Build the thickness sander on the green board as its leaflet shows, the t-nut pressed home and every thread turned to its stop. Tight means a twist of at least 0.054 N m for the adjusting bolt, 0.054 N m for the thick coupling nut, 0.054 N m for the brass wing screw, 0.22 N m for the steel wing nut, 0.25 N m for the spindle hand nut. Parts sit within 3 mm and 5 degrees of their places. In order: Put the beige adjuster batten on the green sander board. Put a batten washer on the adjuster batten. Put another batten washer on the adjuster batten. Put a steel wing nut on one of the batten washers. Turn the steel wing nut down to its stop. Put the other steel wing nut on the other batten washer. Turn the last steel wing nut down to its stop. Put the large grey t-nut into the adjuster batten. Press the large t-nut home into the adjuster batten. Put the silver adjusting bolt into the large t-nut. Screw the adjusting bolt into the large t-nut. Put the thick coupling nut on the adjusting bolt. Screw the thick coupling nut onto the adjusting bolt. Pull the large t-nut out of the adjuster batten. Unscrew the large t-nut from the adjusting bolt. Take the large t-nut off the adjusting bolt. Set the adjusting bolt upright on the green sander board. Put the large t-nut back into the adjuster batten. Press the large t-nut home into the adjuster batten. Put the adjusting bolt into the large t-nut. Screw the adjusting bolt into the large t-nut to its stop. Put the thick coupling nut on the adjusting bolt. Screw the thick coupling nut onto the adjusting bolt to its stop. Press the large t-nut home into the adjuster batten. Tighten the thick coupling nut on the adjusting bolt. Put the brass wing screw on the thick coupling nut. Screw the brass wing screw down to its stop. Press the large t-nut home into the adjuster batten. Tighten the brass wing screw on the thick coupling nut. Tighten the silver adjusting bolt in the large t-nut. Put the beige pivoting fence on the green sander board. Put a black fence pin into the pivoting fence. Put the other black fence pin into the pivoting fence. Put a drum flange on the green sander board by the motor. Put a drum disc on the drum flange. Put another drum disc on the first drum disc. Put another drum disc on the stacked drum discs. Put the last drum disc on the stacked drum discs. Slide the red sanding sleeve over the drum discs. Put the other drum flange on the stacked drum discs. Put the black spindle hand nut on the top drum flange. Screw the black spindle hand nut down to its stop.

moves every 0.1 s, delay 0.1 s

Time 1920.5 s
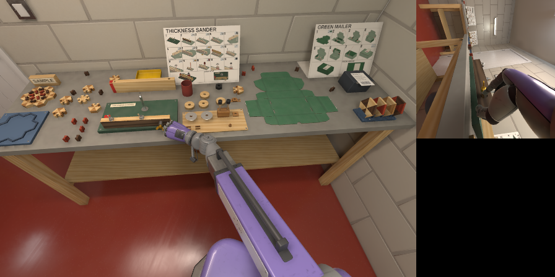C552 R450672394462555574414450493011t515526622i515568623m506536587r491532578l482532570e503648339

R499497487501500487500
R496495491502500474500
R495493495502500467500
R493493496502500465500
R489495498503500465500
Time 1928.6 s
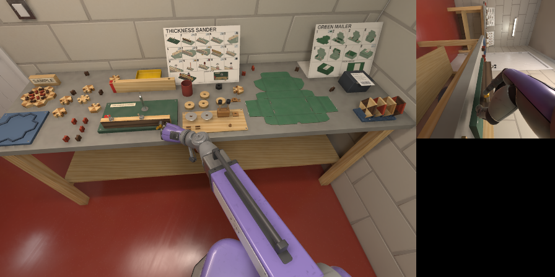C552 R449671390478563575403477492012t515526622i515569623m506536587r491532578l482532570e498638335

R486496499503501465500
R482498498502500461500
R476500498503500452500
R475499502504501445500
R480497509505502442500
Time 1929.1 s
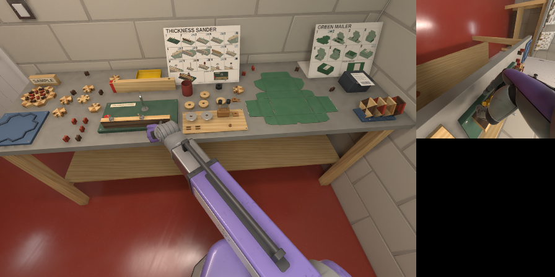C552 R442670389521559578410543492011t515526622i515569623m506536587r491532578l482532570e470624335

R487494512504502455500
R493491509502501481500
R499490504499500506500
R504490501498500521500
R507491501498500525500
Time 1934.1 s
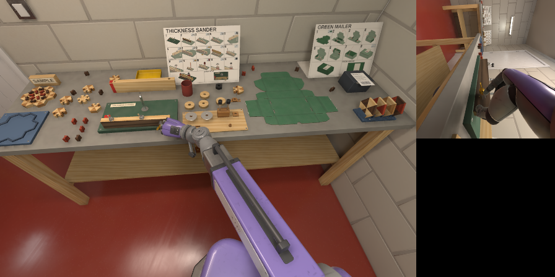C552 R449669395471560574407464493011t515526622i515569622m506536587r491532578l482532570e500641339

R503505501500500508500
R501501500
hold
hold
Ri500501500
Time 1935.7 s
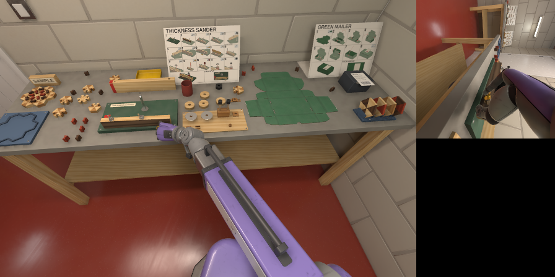C552 R447670390494564577400501491011t515526622i515569623m506536587r491532578l482532570e490632335

R476500499503501452500
R475499502505501445500
R480497509505501442500
R487494512504501455500
R493491509501501481500
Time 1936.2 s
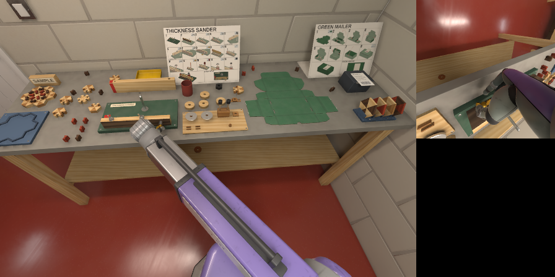C552 R438669392541544580433574495012t515526622i515569623m506536587r491532578l482532570e452624337

R499490504499501506500
R504490501498500520500
R507490501498500525500
R509491501498500527500
R511492501498499527500i500499500
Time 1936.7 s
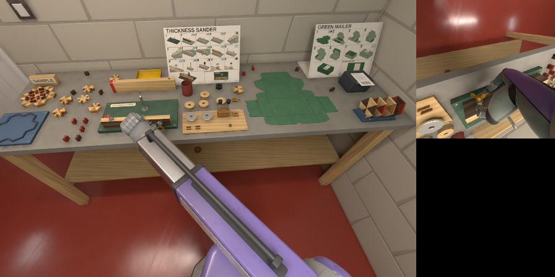C552 R437665394541545579430571495012t515526622i515570623m506536587r491532578l482532570e451619340

R513494500498499528500
R515495501498499528500
R516498501498500527500
R516500501498500527500i500498500
R516503501498499527500
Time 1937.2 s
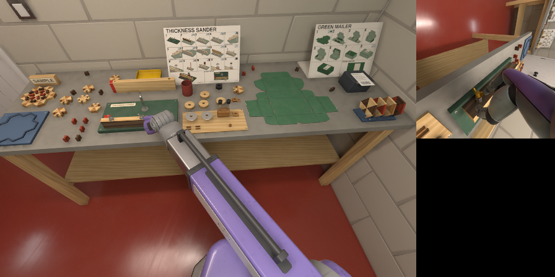C552 R442663395515561578406532493012t515526622i515570623m506536587r491532578l482532570e474619339

R516506502499499527500
R516508502499500527500
R515511501498500528500
R513513501498500528500i501499499
R510514501498500527500
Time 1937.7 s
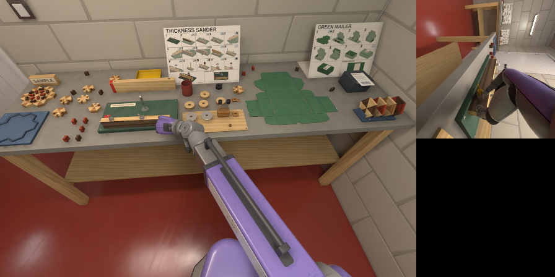C552 R447666395485564576401486492011t515526622i515569623m506536587r491532578l482532570e494631339

R507516501498500526500
R506514498499500522500
R504508492500500513500i500501500
R501501488501500498500
R498497489501500481500i499501501
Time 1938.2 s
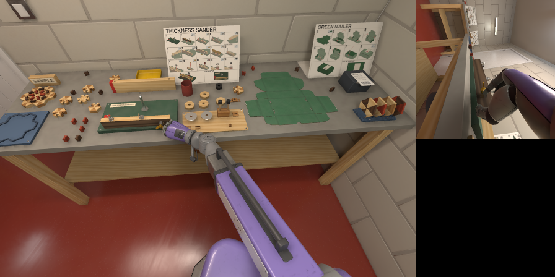C552 R450672394462555574414450493011t515526622i516568622m506536587r491532578l482532570e503648339

R496494493502500470500
R495492496503500466500
R490493497503500465500
R486495498503501465500
R484497498502501465500
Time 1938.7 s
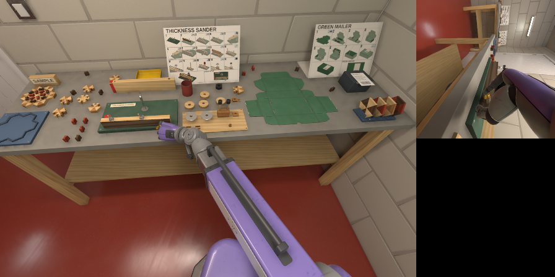C552 R448670391489564576401494492012t515526622i515569623m506536587r491532578l482532570e492633335

R480498498503501458500
R475498499503501449500
R475497505504501443500
R482496511505501444500
R491493512503501467500
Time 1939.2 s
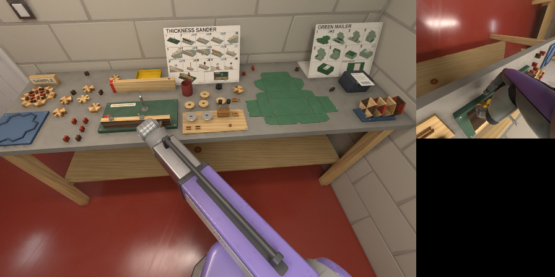C552 R438669391536549579425565494012t515526622i515569623m506536587r491532578l482532570e456623337

R498491507500501498500
R505490503498500519500
R507490501498500525500
R509491501498500526500
R510492500498499526500
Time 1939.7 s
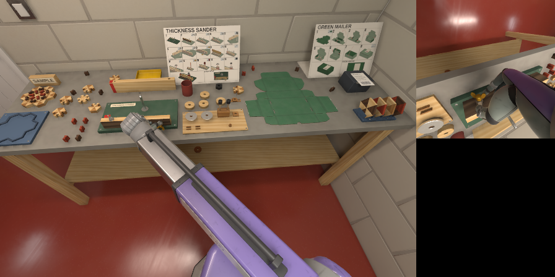C552 R437665395541545579430571495012t515526622i515570623m506536587r491532578l482532570e451619340

R512494500498499526500
R514496501498499526500i501499500
R515498502498500526500
R516500501498500527500
R516502501498500526500i500498500
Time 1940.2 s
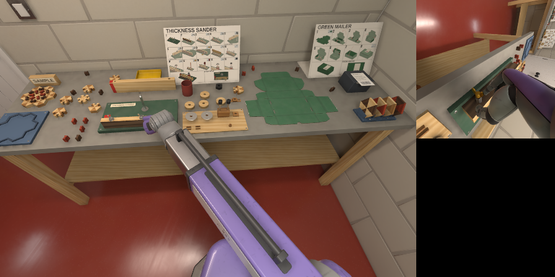C552 R441663395516561578406534493012t515526622i515570623m506536587r491532578l482532570e473619340

R516505501499499526500
R515507501499499526500i500498499
R515509501499500526500
R513511501498500526500
R511513501498500526500
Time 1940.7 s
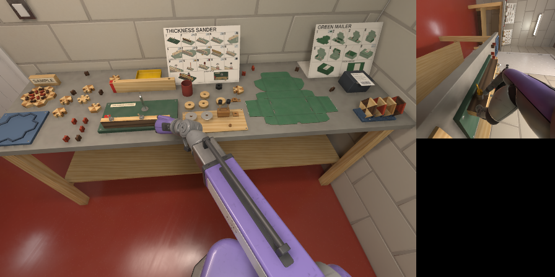C552 R447665395488564576401490492011t515526622i515568623m506536587r491532578l482532570e492630339

R508515501498500526500
R506516501499500525500
R504511501500500518500i499500501
R503505501
hold
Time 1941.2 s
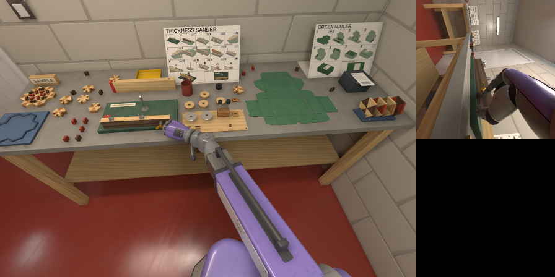C552 R449671395463556574413451493011t515526622i515568622m506536587r491532578l482532570e503647340

Ri500501500
hold
hold
R501500493
R501500488500500498500
R499497487501500487500
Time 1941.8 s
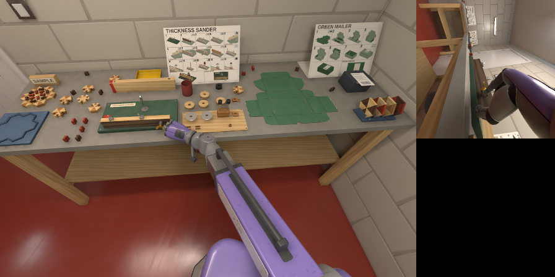C552 R450672394462555574414450493012t515526622i515569623m506536587r491532578l482532570e503648339

R497494491501500474500
R496493494502500467500
R493493497503500465500
R488495498503500465500
R485496499502501465500
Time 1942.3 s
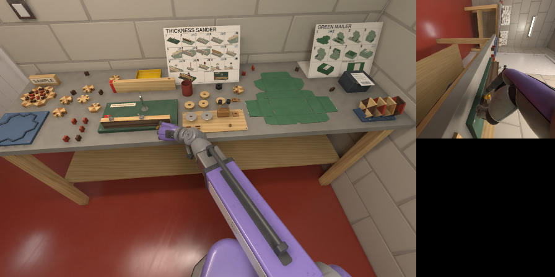C552 R448670391490564576400495492012t515526622i515569623m506536587r491532578l482532570e494635335

R482498498502501461500
R477499498503501453500
R475499502504501445500
R479497509505501441500
R486494512504501454500
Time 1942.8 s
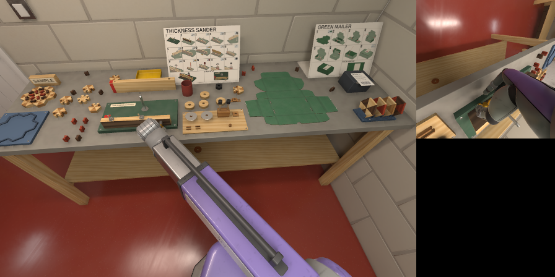C552 R439670391537549579426567494012t515526622i515569623m506536587r491532578l482532570e461623336

R493491509502501481500
R500490504499501506500
R505490501498500521500
R507490501498500526500
R509491501498499527500i500499500
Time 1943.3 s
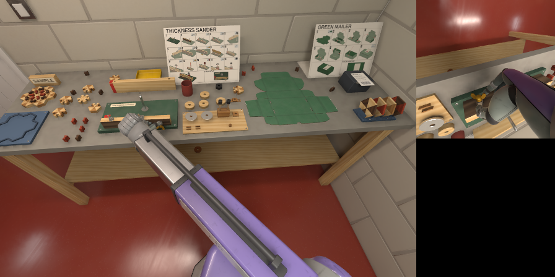C552 R437665395543544579433574495012t515526622i515570623m506536587r491532578l482532570e447621340

R511492501498499527500
R513493501498499527500
R514495501498500527500
R515498501498500527500
R516501501499500528500
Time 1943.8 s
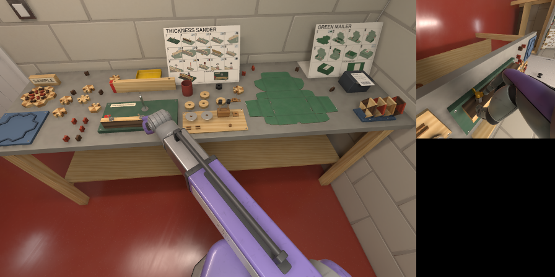C552 R441663395518560578407536493012t515526622i515570623m506536587r491532578l482532570e469618340

R517503501499499528500i501498500
R517506501498499527500
R516508502498499527500
R514510502498500527500i500499499
R512513501498500527500
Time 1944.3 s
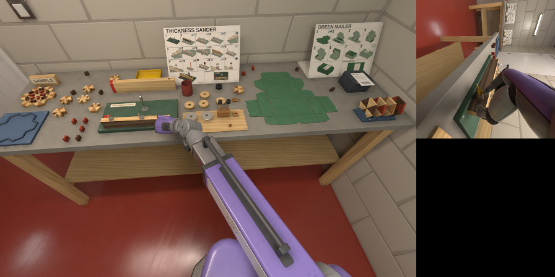C552 R447665395488564576401491492011t515526622i516569623m506536587r491532578l482532570e491628340

R510515501499500527500
R508516501499500527500
R506513498499500522500
R504508492
R501502488500500498500
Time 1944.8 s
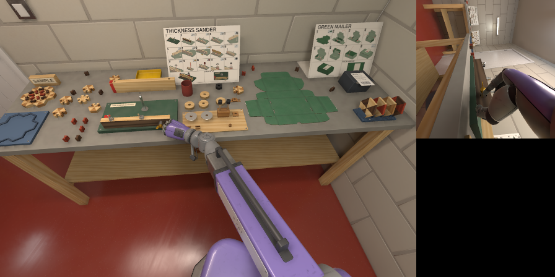C552 R450671395462556574413451493011t515526622i515568622m506536587r491532578l482532570e502646340

R498497489501500482500i499500501
R496494493502500471500
R495492496503500466500i500501501
R490493497503500465500
R486495498503501464500
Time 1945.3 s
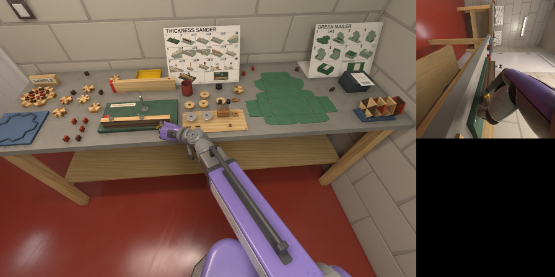C552 R448670391485564576401487492011t515526622i515569623m506536587r491532578l482532570e496637336

R484496498503501463500
R479498498503501457500
R474499498503501449500
R475497505504501444500
R482495512505502444500
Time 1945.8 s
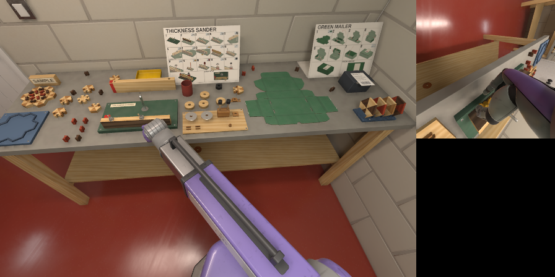C552 R439669391531553579418558493012t515526622i515569623m506536587r491532578l482532570e466623336

R491493512503501467500
R498491507500501498500
R505490502498500519500
R507490501498500525500
R509492501498500526500
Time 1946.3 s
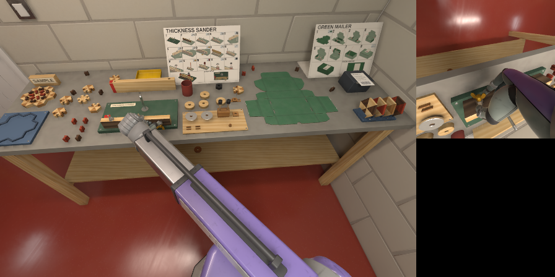C552 R437665395543543579433574496012t515526622i515570623m506536587r491532578l482532570e447620340

R510493501498499526500
R512494501498499526500i500499500
R514495501498499526500
R515497501498499527500
R516500501498500527500i500498500
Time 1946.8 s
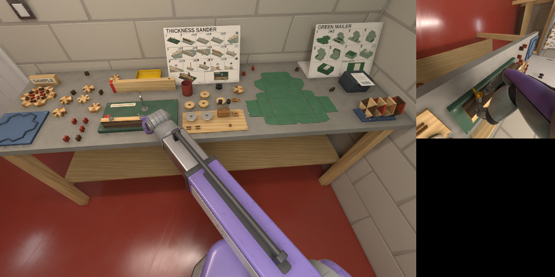C552 R441663395519560578408538493012t515526622i515570623m506536587r491532578l482532570e468618340

R516502501498500526500
R516505501499500526500
R515507501499499526500
R514510501498499526500i500499499
R512512501498500526500i500499499
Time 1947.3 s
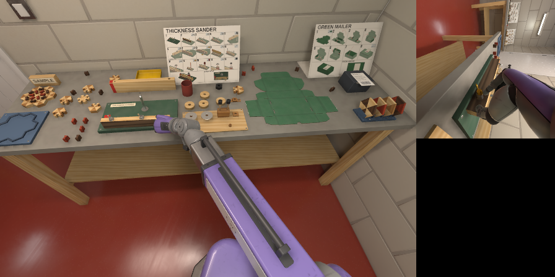C552 R446665395490564576400494492011t515526622i515569623m506536587r491532578l482532570e489627339

R511513501499500526500
R509514501499500526500i500499499
R507515501499500525500
R504511501499500517500i500501500
R502506501500500508500
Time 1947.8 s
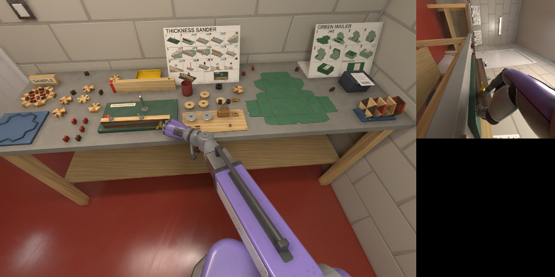C552 R449671396464556574412452493011t515526622i515568622m506536587r491532578l482532570e502645340

hold
Ri500501501
Ri499501501
Ri499501501
hold
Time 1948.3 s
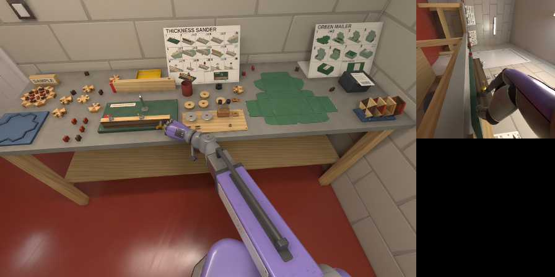C552 R449672396462555575414449493011t515526622i515568623m506536587r491532578l482532570e503649341

Ri500502500
hold
R501499497
R501499491
R500498487500500495500
R498496489501500482500
R496494493502500471500i500499500
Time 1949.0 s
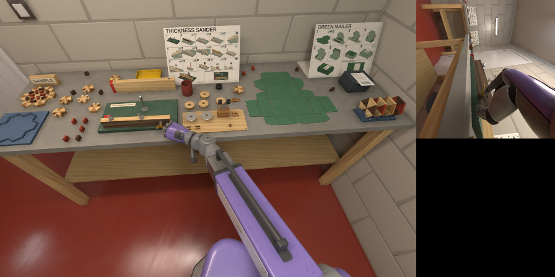C552 R449672393465557574412454493012t515526622i515570623m506536587r491532578l482532570e503648338

R495493495502500466500
R492493496502500465500
R488495498503501465500
R485497499503501465500
R480499498503501458500
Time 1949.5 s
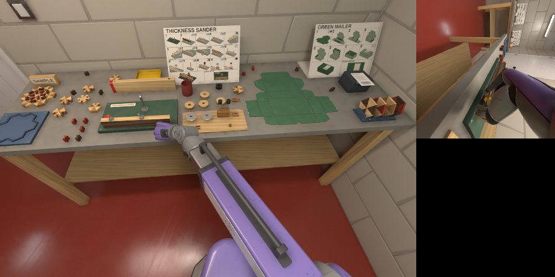C552 R446670391500564577401510492011t515526622i515569623m506536587r491532578l482532570e488631336

R475499498503501449500
R476498504504501443500
R481496511505501442500
R489493513503501462500
R494491508501501490500
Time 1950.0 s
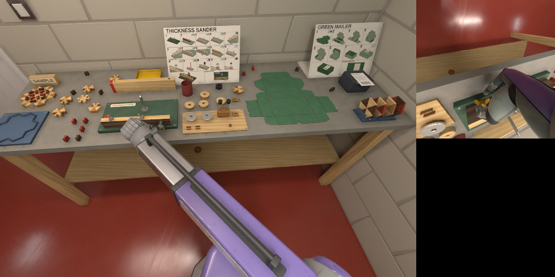C552 R437668394547536580444583496011t515526622i515569623m506536587r491532578l482532570e449624338

R501490502499501512500
R505490500498500523500
R508491501498499526500
R510492501498499527500
R511492501498500527500
